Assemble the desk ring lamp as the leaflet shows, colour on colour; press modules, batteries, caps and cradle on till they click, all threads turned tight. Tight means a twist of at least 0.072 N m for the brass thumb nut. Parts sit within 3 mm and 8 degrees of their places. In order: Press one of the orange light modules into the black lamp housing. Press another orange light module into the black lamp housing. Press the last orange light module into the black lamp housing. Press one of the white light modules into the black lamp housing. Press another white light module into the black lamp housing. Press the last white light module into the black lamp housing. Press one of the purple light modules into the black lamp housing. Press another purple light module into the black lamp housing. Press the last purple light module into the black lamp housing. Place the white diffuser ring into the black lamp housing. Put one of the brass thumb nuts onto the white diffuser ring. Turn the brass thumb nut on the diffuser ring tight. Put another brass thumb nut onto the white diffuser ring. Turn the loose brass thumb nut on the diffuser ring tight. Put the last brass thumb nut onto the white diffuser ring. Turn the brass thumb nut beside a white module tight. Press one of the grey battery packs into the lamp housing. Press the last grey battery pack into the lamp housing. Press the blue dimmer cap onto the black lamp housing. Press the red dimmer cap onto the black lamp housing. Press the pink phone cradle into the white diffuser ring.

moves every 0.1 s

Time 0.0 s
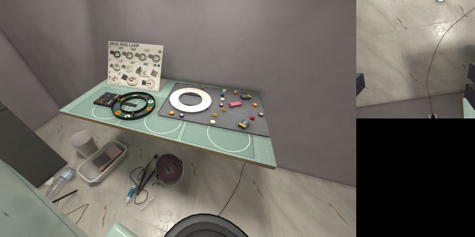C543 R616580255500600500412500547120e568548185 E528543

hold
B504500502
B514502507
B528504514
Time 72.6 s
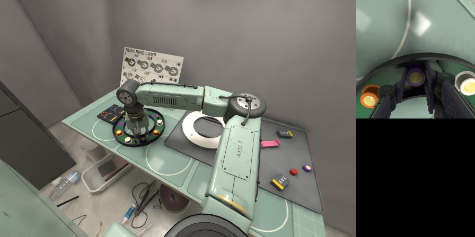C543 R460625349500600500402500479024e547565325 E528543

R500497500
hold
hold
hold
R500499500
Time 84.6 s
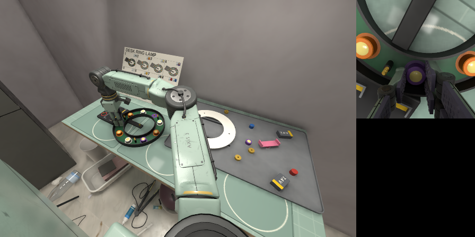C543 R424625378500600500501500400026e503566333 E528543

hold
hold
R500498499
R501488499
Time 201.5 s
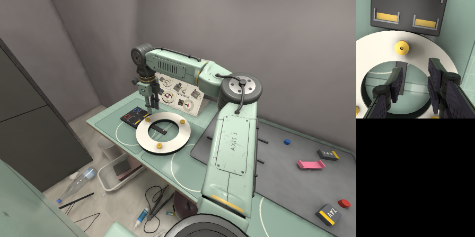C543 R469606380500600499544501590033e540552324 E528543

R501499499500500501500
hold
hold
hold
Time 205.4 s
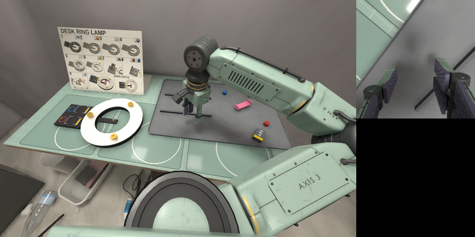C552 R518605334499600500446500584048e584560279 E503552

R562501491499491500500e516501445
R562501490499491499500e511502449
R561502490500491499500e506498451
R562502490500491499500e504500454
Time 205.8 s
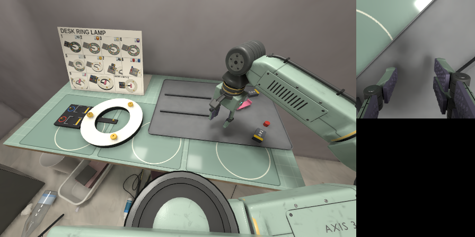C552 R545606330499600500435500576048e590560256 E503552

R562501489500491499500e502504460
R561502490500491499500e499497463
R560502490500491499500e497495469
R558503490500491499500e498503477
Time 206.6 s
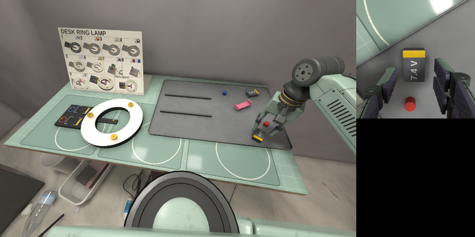C552 R585611323500600500421500561048e590565234 E503552

R504504500
hold
R500501500500500500500
hold
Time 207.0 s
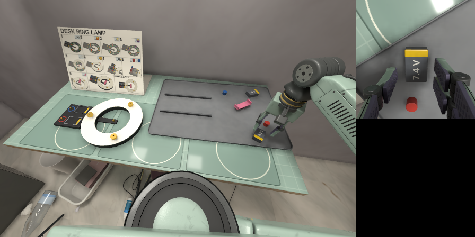C552 R585611323500600500421500561048e590564234 E503552

R500500500
R500501501
R500509501
R500518501
R500521501
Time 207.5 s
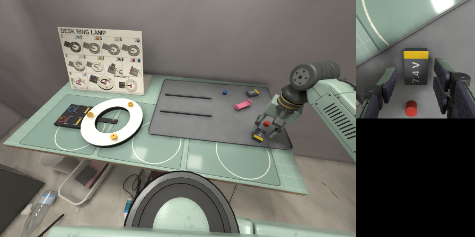C552 R585615323500600500421500561048e590567234 E503552

R500518500500499500476
R499511500
hold
hold
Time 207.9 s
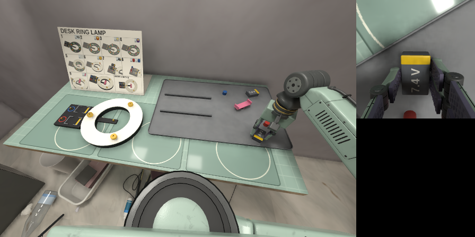C552 R585620324500600500420500560036e590570234 E503552

hold
hold
hold
hold
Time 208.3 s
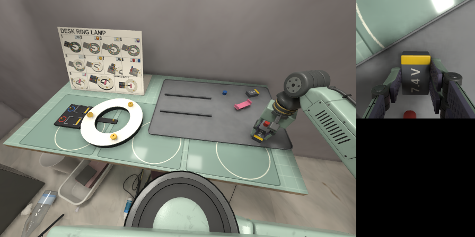C552 R585620324500600500420500560035e590570234 E503552

R500498500
R498488500e499490500
R494477501500499500500
R478470502500494500500
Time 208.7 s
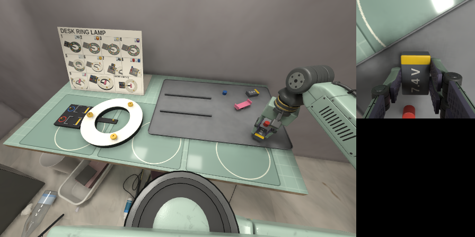C552 R584615324500600500420500560035e590566234 E503552

R461472504500488500500
R448481505500484500500e500488515
R441493505500483500500e501492519
R438499506500482501500e501495525
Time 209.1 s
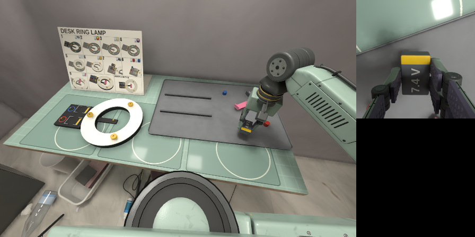C552 R564607325501600500409501542035e590562240 E503552

R437500506500482501500e501496530
R438500506500482501500e499495536
R437500506500481501500e497494542
R438500506500481501500e494494546
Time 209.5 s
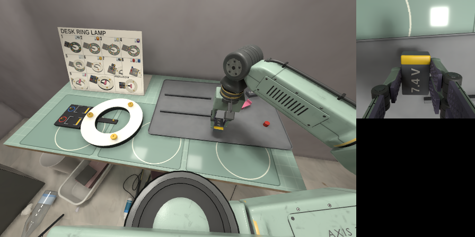C552 R537607328501600500401501516035e590559256 E503552

R437500506500482501500e490493551
R438500506500482501500e486493553
R438500506500482501500e480492556
R437500506500482500500e476492558
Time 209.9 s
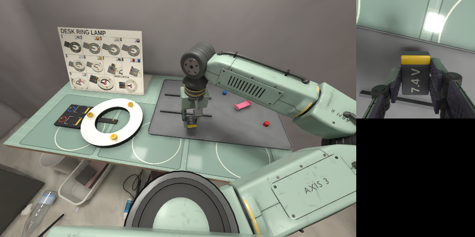C552 R510607330501600500401501488035e583555279 E503552

R437500506500482501500e469492558
R438500506500481501500e465493555
R438500506500481501500e460494553
R437500506500482501500e455495551
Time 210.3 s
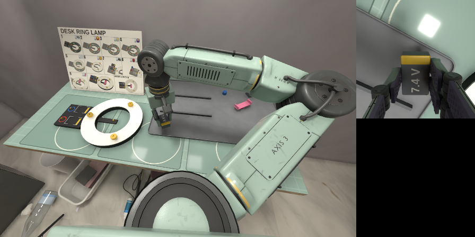C552 R483607333501600500408501461035e568551304 E503552

R438499506500482501500e451495546
R437499506501481501500e447498543
R438500506501482501500e446500537
R437500506500482501500e443500533
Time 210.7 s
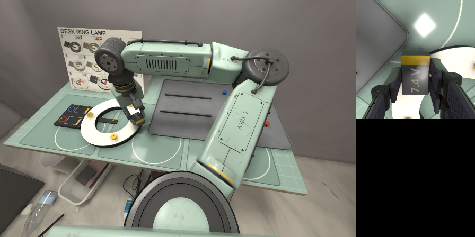C552 R456607335500600500422500438035e545550322 E503552

R438500506500482500500e442501528
R439500506501482501500e441503523
R437500507501481501500e440504518
R439500507501482501500e441505513
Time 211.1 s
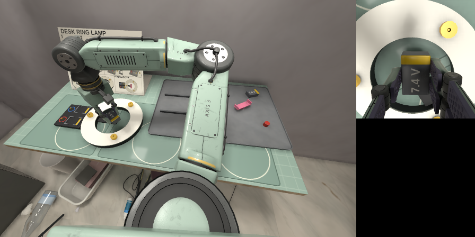C552 R429607337501600499442500419035e519551333 E503552

R438499506501482501500e440507509
R438500507501482501500e440506504
R439500507501482501500e440506499
R442500506501483501500e442506495
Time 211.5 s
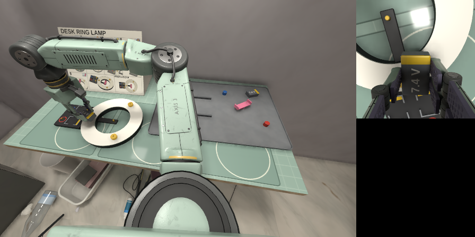C552 R402607340501600499466500406035e491554335 E503552

R448500506501485501500e448507492
R459500505501488501500e459505491
R473501504501492501500e473503493
R486500504501496501500e487501496
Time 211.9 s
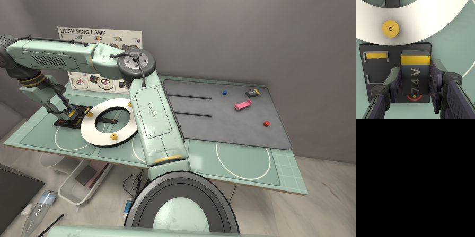C552 R384607341501600500483500401035e473556331 E503552

R495500503500498501500
hold
R500500501500500500500
hold
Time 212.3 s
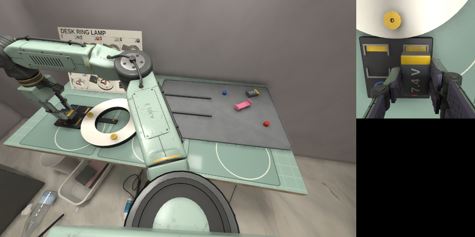C552 R382607342500600500485500401035e472556331 E503552

hold
R500510500
R500519500
R500523500
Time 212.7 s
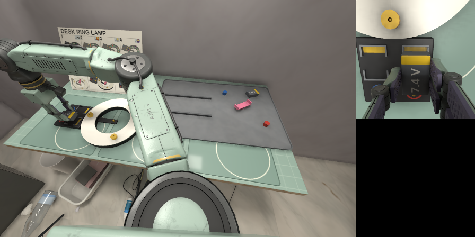C552 R382611342500600500485500401035e472558331 E503552

R500519500
R500514500
R500512500e501503501
R500511500
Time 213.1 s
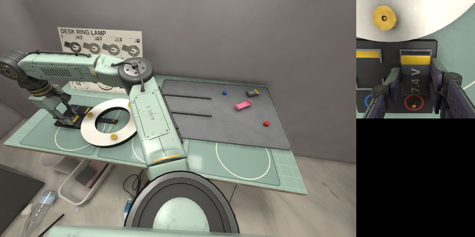C552 R382617342500600500485500401035e472562332 E503552

R500515500
R500515500
R500514500
R500507500
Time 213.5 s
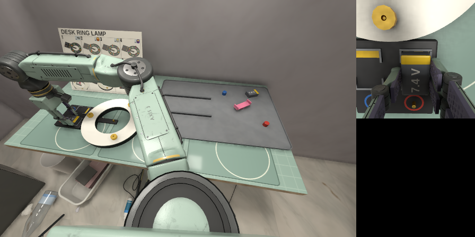C552 R382618342500600500485500401035e471562332 E503552

R500500500
R500498500
hold
hold
R500499500
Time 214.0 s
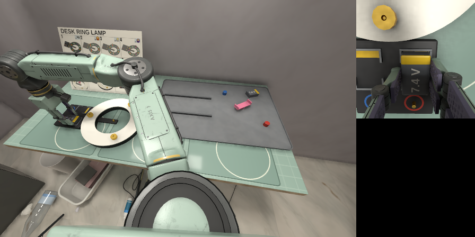C552 R382617341500600500485500401035e472562332 E503552

R500500500500500500510
R500500500500500500509
hold
hold
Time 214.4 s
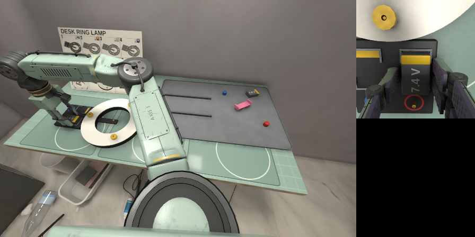C552 R382617342500600500485500401044e472562332 E503552

R501498500
R503489501
R509480502
R525477505500499500500e524485504
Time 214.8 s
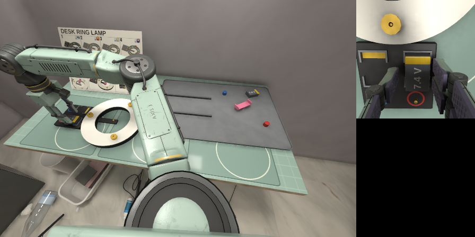C552 R385612342500600500485500401044e474560332 E503552

R541481508500497500504e540485507
R552488512500497500500e552491508
R558495513499497500500e557496507
R559500513499497499500
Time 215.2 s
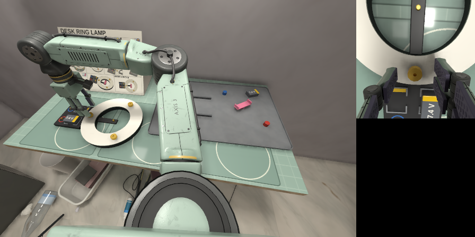C552 R408607347499600500490500401049e494555335 E503552

R559501513500497499500
R559501513500497499500e554503497
R561500513499497499500e555502493
R560500513499497499500e554502489
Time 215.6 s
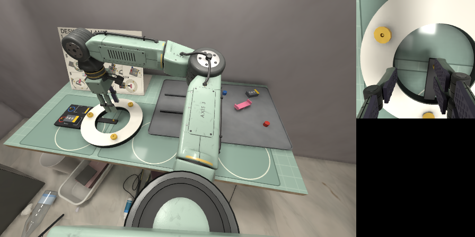C552 R433607353500600501494501400048e519556334 E503552

R559501513499497500500e551502486
R560501513499497499500
R561500513500497499500
R559500513500497500500e545507479
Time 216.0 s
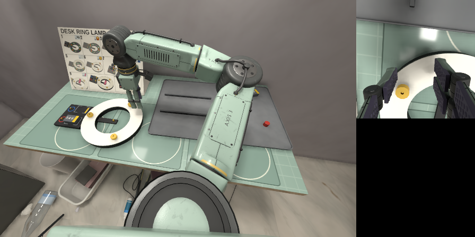C552 R459607358499600501499501400048e541558327 E503552

R559500513500497499500e542506477
R559500513499497499500e538505476
R558500512499497499500e535505475
R560500513500497499500e533506474
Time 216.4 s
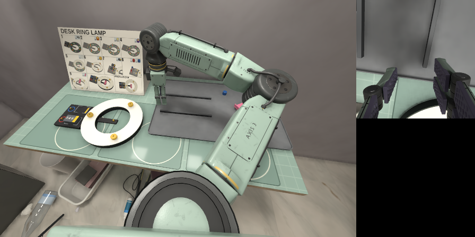C552 R485607364500600500504500400048e558561317 E503552

R558500513500497500500e530507474
R558501513500497500500e526506475
R559500513500497499500e523503475
R558500513500497499500e519501477
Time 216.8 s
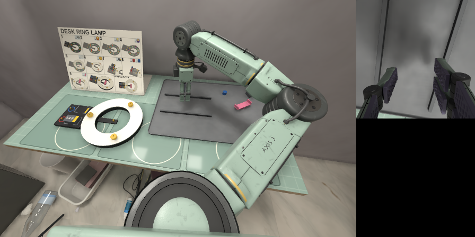C552 R510607369499600500508500400048e570563306 E503552

R559500513500497499500e517490475
R558500512500497499500e513489479
R559499512500497499500e511497483
R558500513500497500500e509501486
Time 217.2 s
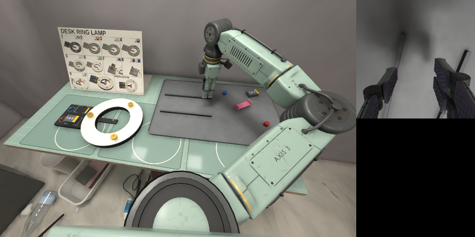C552 R536607375500600499513499401048e576561297 E503552

R558501513501498500500e507502490
R558500513501498499500e505503493
R558500513501497499500e502501498
R558500513500497499500e500502499
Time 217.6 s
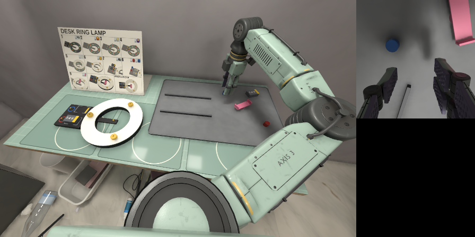C552 R562607381499600500517500401048e578562293 E503552

R559500513500497499500e497501505
R558501513500497499500e494500510
R558501513501497499500e492500513
R554502513501497499500e489501516
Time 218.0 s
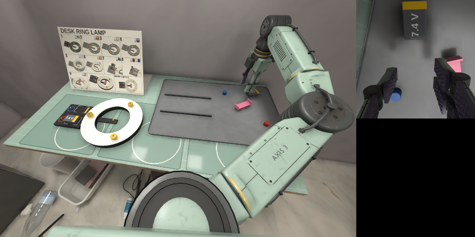C552 R587607386499600500522500402048e576563297 E503552

R549504512501498499500e485500522
R534508509
R519510505501499499500
R509508503
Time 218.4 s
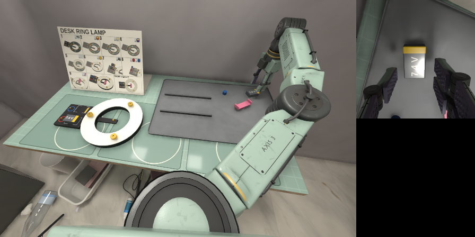C552 R600610388499600500524500403048e571564304 E503552

R504504502
R501501502500500499500
hold
hold
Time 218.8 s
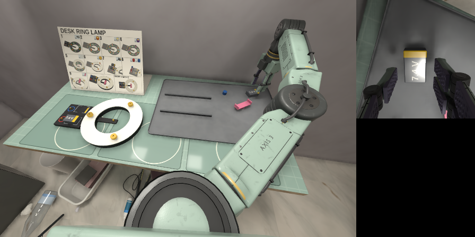C552 R601611389500600500524500403048e570564305 E503552

hold
R499509500
R498519500
R498522500500499500500
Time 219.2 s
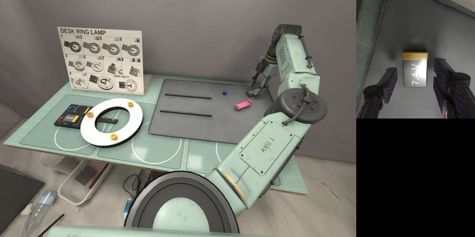C552 R601616389500600500524500403048e571566304 E503552

R498519500500499500476
R499511500
hold
hold
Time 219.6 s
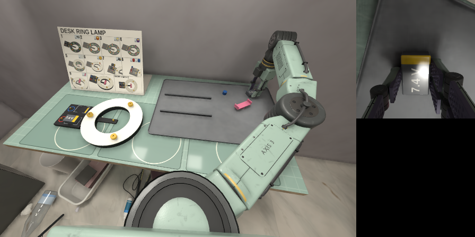C552 R600620389500600500525500403036e572569304 E503552

hold
hold
hold
hold
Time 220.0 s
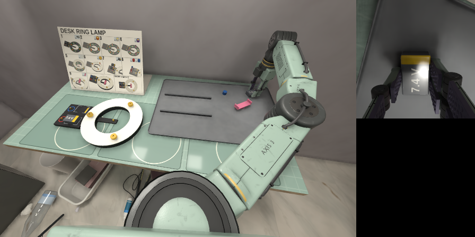C552 R600620389500600500525500403035e572569304 E503552

R500498500
R498488500
R494476499500501500500
R478470497e504484492
